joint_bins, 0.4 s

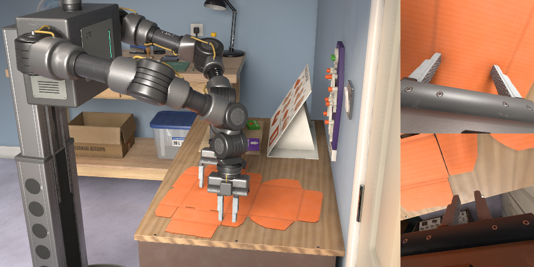R joints 86 15 -123 60 -64 8 48, 620 -266 52, 0 -14 -99, 100 2 0, 28. L joints 77 0 -110 69 -56 0 69, 527 -20 17, -1 -20 -98, -100 1 1, 96. Torso joints 823. Base. Camera 902 -1486 785, -26 90 -36, 96 27 -2

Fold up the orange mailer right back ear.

118 120 126 113 133 129 125 64 124 126 126 121 131 129 124 223 128 128 128 128
